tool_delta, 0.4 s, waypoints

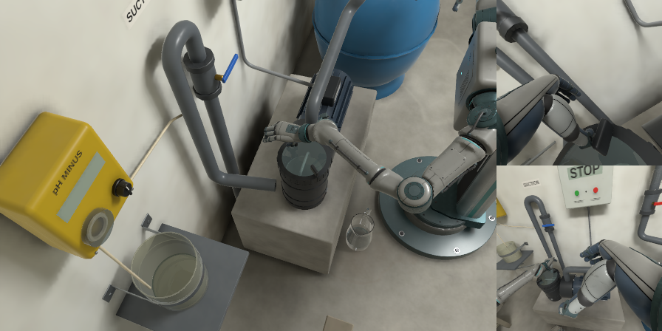R 453 863 1047, -41 68 -60, -85 -6 52, 93, tips 15 -10 122, 21 103 119, 4 105 123, -13 105 119, -28 101 98. L -43 1258 868, -39 91 15, 85 42 -33, 71, tips 13 -4 121, 21 -90 122, 4 -90 123, -12 -91 120, -28 -91 104. Camera 1975, -10 85 52, 99 12 0

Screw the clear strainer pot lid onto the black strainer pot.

R500500500 L539535485500500499501t505501500i500500500m500500500r500499500l500500500
